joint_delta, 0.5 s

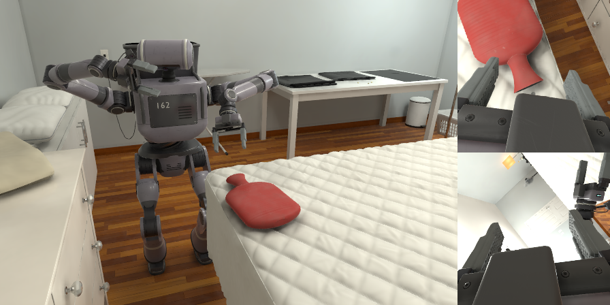R joints 138 48 -114 95 -23 28 -98, 519 -106 1209, 50 84 -21, -50 8 -86, 94. L joints 116 37 -109 101 -109 55 -136, 581 142 965, 68 -17 -71, -42 -89 -20, 94. Torso joints 260. Camera 1703 -198 1418, -89 27 -38, 29 96 -1

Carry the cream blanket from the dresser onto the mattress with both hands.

R373571576648629134536500 L500499500500499500501500
